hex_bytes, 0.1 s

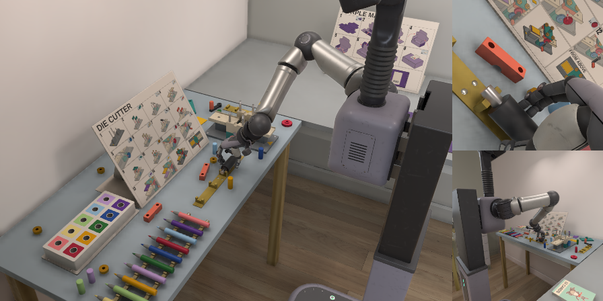R 13 983 1276, 0 100 0, -88 0 47, 39, tips 13 13 105, 20 65 106, 5 65 105, -8 34 56. Base. Camera 1007, 0 59 81, 100 0 0

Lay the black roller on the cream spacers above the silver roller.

8008008008008008009837FF8428008007C18008017CC800800800800800800800
